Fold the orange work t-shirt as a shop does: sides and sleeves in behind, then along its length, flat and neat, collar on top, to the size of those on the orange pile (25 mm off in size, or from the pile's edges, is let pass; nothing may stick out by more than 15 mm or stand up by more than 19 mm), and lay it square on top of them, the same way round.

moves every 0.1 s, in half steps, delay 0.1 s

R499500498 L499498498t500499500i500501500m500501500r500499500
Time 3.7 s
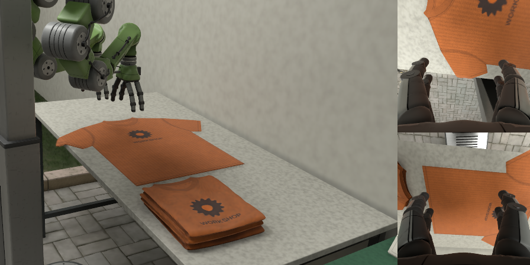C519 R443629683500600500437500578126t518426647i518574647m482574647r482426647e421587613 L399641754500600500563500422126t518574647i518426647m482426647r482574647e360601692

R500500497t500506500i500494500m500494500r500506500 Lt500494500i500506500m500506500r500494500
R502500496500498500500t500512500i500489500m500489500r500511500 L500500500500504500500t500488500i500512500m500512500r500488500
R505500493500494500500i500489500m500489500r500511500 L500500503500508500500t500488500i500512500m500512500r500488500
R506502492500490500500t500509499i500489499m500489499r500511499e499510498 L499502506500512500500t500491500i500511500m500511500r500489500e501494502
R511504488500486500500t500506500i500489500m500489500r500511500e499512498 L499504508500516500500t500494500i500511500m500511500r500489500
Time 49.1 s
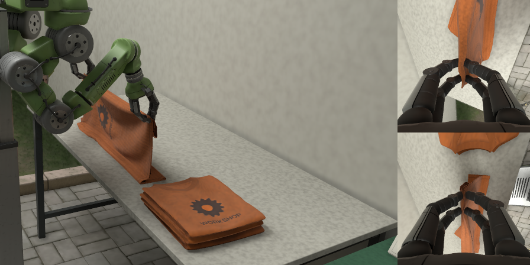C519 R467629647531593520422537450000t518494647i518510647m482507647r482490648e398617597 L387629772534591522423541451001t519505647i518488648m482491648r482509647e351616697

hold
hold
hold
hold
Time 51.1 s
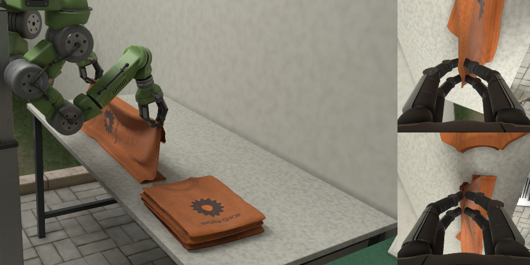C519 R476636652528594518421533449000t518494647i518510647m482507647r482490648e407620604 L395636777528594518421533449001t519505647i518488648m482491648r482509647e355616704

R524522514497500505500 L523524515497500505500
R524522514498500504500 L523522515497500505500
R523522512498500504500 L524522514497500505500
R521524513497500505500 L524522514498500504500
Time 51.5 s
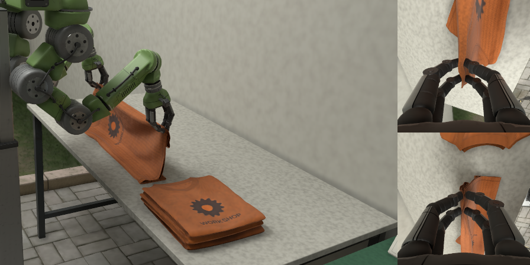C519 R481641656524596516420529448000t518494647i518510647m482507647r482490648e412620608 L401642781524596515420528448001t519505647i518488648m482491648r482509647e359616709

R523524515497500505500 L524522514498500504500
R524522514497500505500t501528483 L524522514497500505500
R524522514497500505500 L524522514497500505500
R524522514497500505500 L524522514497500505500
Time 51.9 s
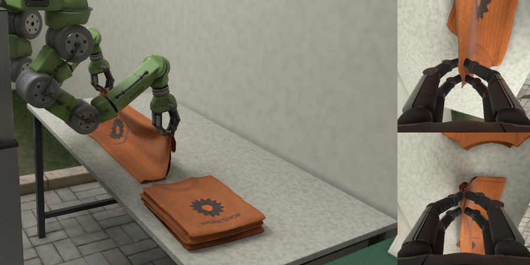C519 R486647659519597513418523447000t518494647i518510647m482507647r482490648e418621612 L406647784520597513418524447001t519505647i518488648m482492648r482509647e363616713

R524522514497500505500 L524522514497500505500
R524522514497500505500 L524522514497500505500
R524522514497500505500 L524522514497500505500
R521522513497500505500 L523520515498500507500
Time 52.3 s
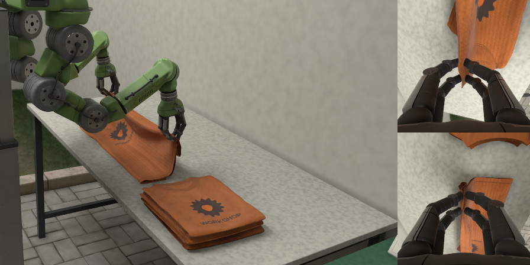C519 R491652662515598510417518447000t518494647i518510647m482507647r482490648e425621616 L411652788516598510418518447001t519505647i518488647m482492648r482509647e367615718

R521520513497500505500 L521518513498500507500
R517516512497500505500 L519516510498500504500
R514512507 L514512507498500504500
R507508502498500501500 L508506504
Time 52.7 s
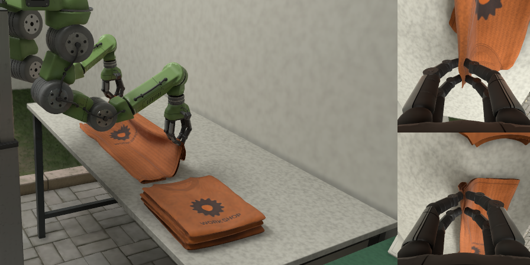C519 R495656665511599507417513446000t518494647i518510647m482507647r482490647e429620619 L416656791511599507417514446000t519505647i518488647m482492647r482509647e371614722

R504504499 L504502502
R502502499 L500500500500500500500
hold
hold
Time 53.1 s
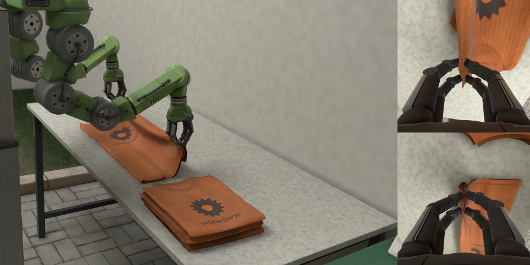C519 R497657666510599506417512446000t518494647i518510647m482507647r482490647e430620620 L417657791510599507417512446000t519505647i518488647m482492647r482509647e371613723

hold
R499498498
R497498497 L497498497
R495498494 L495498494 B502500500
R491498492 L491498492 B504500500
R490500490 L490498490 B507500500
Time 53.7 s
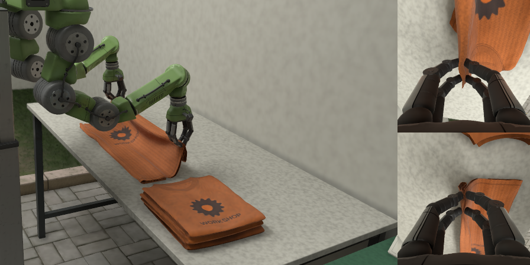C519 R496657666511599507417513446000t518494647i518510647m482507647r482490647e430621620 L416657791510599507417513446000t519505647i518488647m482492647r482509647e371614722

R485500489 L487500487 B509500500
R483500486 L483500486 B511500500
R480500482 L479500484 B512500500
R478498479 L476496481 B514500500
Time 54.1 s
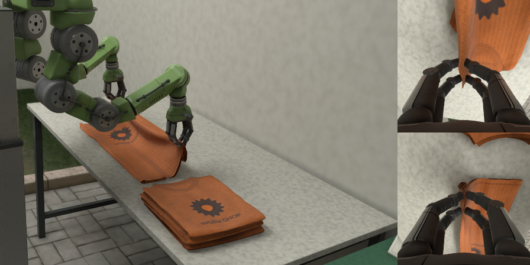C519 R496657666511599507417513446000t518494647i518510647m482507647r482490647e430621620 L417657791510599507417513446000t519505647i518488647m482492647r482509647e372615722

R474498477 L474498477 B515500500
R474498478 L474498478 B516500500
R474500477 L475498479 B516500500
R474500478 L475498479 B516500500
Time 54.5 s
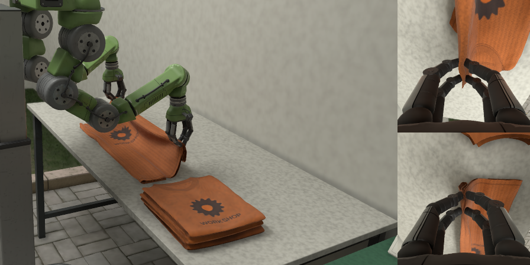C519 R496657666511599507417513446000t518494647i518510647m482507647r482490647e430622620 L416657791511599507417513446000t519505647i518488647m482492647r482509647e374617722

R475500479 L475500479 B516500500
R476498481 L475498479 B515500500
R478500479 L476500481 B514500500
R479500481 L479498484e489508486 B512500500
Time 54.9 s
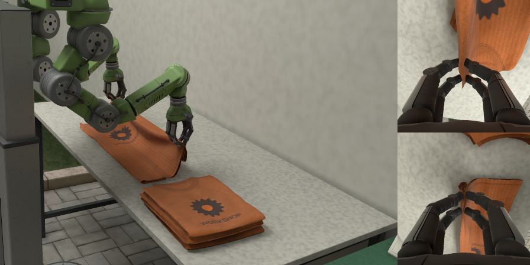C519 R496657666511599507417513446000t518494647i518510647m482507647r482490647e430622621 L417657791510599507417513446000t519505647i518488647m482492647r482509647e376618721

R482498484 L482498484e491508489 B511500500
R485498489 L485498489e494504492 B508500500
R490500490 L490500490e495502494 B506500500
R492500494 L492498494e497500497 B504500500
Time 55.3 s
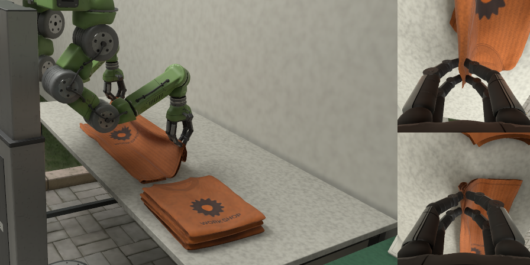C519 R496657666511599507417512446000t518494647i518510647m482507647r482490647e430622621 L417657791510599507417512446000t519505647i518488647m482492647r482509647e377619721

Le499500498
hold
hold
hold
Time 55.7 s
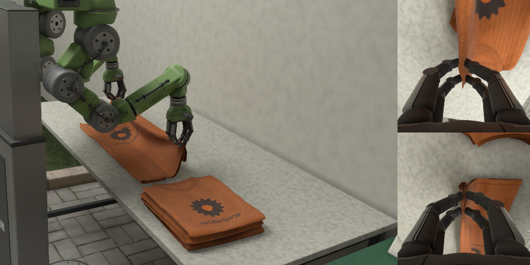C519 R496657666511599507417512446000t518494647i518510647m482507647r482490647e430622621 L416657791510599507417512446000t519505647i518488647m482492647r482509647e377619721

hold
hold
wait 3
R497502497 L497500497
R497504497 L497504497
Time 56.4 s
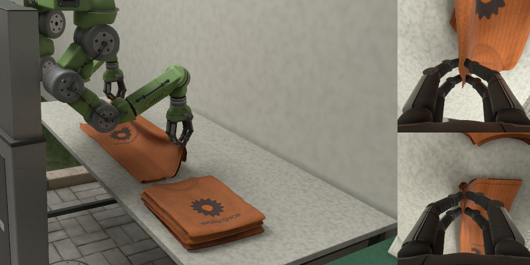C519 R496657666511599506417512446000t518494647i518510647m482507647r482490647e430623621 L416657791510599507417512446000t519505647i518488647m482492647r482509647e377619721

R499510498 L499510498
R499518498 L499516498
R499526498498500501500 L499524498500500503500
R500528500498500504500 L499530498498500504500
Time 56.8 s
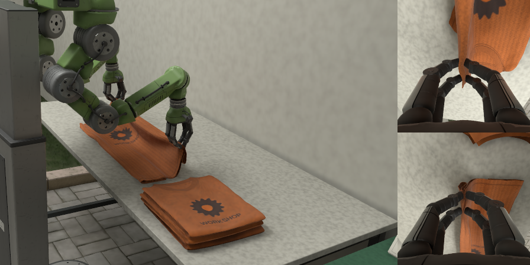C519 R496660666510599506417512446000t518494647i518510647m482507647r482490647e429624621 L416660791510599507417512446000t519505647i518488647m482492647r482509647e377621721

R506530501497500505500 L504530502498500504500i500539475
R511530504497500505500 L511530507497500505500
R515528509497500505500 L515528509497500505500m500539474
R516526510497500505500 L516524510497500505500
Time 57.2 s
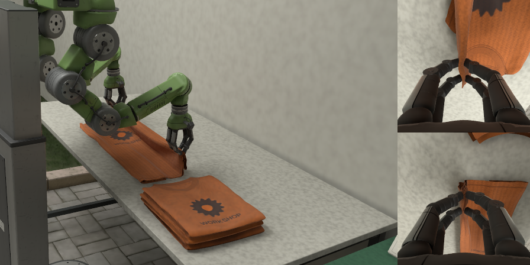C519 R498667667507600504416508446000t518494647i518510647m482507647r482490647e433626623 L418667792506600504416508446000t519505647i518488647m482492647r482509647e379622723

R519524510497500505500 L519522510497500505500
R520522512495500507500 L520522512495500507500
R520522512495500507500 L521522513496500508500
R521522513495500507500 L521520513496500508500
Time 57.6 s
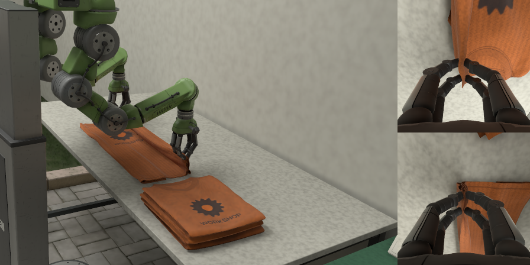C519 R502672669502600500416502446000t518494647i518510647m482507647r482490647e439626627 L422672794502600501416502446000t519505647i518488647m482492647r482509647e383621729

R523520512496500508500 L523518512495500507500
R523518512496500508500 L523518512495500507500
R521518513495500507500 L521518513496500508500
R523518515494500508500 L521518513495500509500
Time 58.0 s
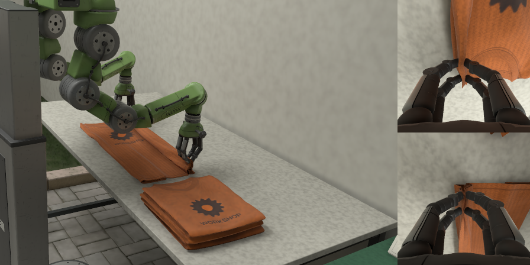C519 R506677672495600497416495446000t518494647i518510647m482507647r482491647e446625632 L427677797496600497416495446000t519505647i518488647m482492647r482509647e389618735

R524520514494500508500 L524518514495500509500
R523520512495500509500 L524520514495500509500
R521520513495500509500 L521520513496500508500
R520518512495500509500 L520518512495500507500
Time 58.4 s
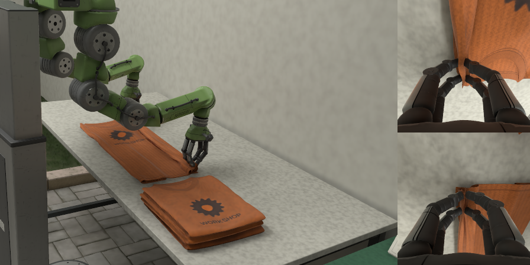C519 R511681675489599492417486446000t518494647i518510647m482507647r482491647e455623638 L431681801488599493417486446000t519505647i518489647m482492647r482509647e396614742

R516516510495500507500 L516514510495500507500
R514512507497500505500 L514510507497500505500
R509508505 L508506504498500504500
L504504502500500503500
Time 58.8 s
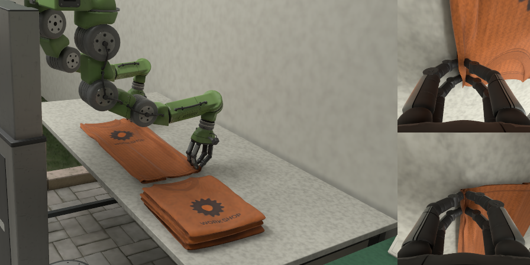C519 R515685678483598489418480446000t518494647i518510647m482508647r482491647e461621642 L435685803484598489418480447000t519505647i518489647m482492647r482509647e401609748

R500502500
R500500500500500500500
hold
hold
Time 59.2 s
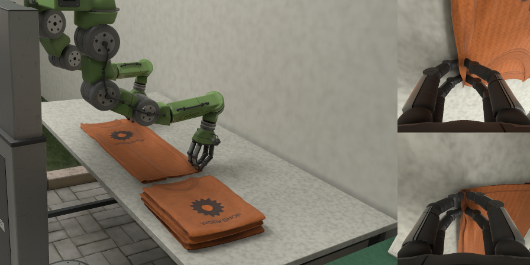C519 R515685678483598489418480446000t518494647i518510647m482508647r482491647e461621642 L435685803483598489418480447000t519505647i518489647m482492647r482509647e402609748

hold
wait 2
R500498497t501522486i500468480m500467478r500533479 L502496499t499478486i500534479m500533478r500468479
R502498499502500496500t501502495i500490493m500490492r500510492 L503492500502500496500t499499496i500512493m500510493r500490493
R504496502503500495500t501479499i500517499m500519499r500482499 L503492500503500495500t499524500i500484499m500481499r500518500
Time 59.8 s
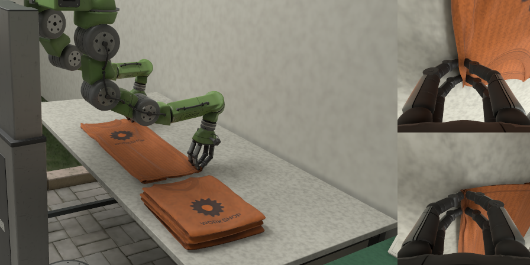C519 R516685678484598489418481446001t518493647i518510647m482508647r482491647e461622642 L436684804484598490418481447001t519506647i518489647m482492647r482509647e402609748

R504496502504500492500t501473500i500528500m500530499r500471500 L503494500505500493500t500530500i500473500m500470500r500529500
R504496502505500491500t500468500i500533501m500534500r500468500 L504494502506500492500t500533500i500467501m500466500r500533501
R505496503506500492500t500482500i500520500m500521500r500480500 L505496503505500491500t500517499i500480500m500480500r500520500
R508496504508500491500t500493500i500507500m500508500r500493500 L507496505507500489500t500505500i500493500m500493500r500507500
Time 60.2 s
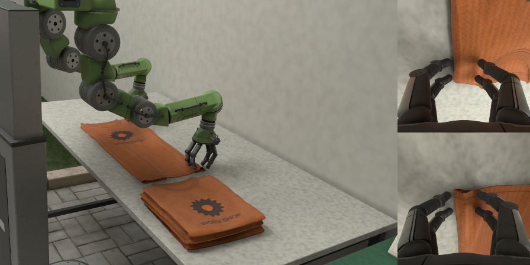C519 R517684679490599493417487446060t519462646i518538646m482538646r482462646e459623641 L437684804489599493417487446062t519539646i518462646m482462646r482538647e400611746

R509496505507500489500m500500501 L511496507508500488500
R512496508508500488500 L512496505508500488500r500499500
R516496510508500488500r500501500 L515494509508500488500
R518498509507500489500m500499500 L516496510507500489500
